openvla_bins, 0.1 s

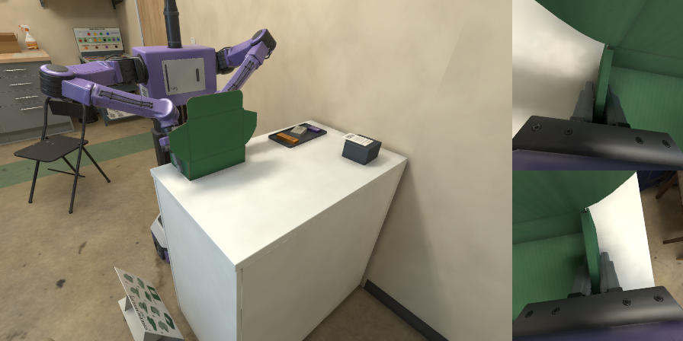R -272 -11 981, 24 95 18, -77 30 -56, 13. L -80 -80 1109, 29 94 20, -78 35 -52, 18. Base. Camera 1442, 4 -85 -52

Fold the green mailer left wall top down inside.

128 128 128 128 128 128 18 128 125 126 128 128 128 92 128 128 128
